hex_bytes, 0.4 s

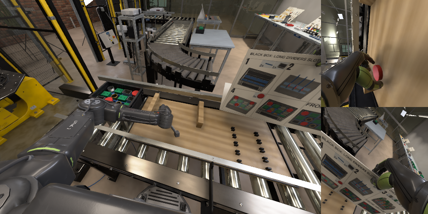R 531 160 355, 2 99 10, 28 -10 96, 0, tips 14 41 123, 23 55 124, 4 52 125, -10 43 56, -22 42 51. L -5 552 435, -50 77 38, -61 -1 -79, 43, tips 15 -7 124, 15 -86 126, 7 -43 74, -10 -40 66, -22 -39 60. Base. Head 10 47. Camera 557, 0 73 68, 100 0 0

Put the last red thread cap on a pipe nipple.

800800800800800800FFF80080080080080080080080080080080080080080080081180280F8008008008ED7FF7D880080081B800800800800800800800800800800800800800800800
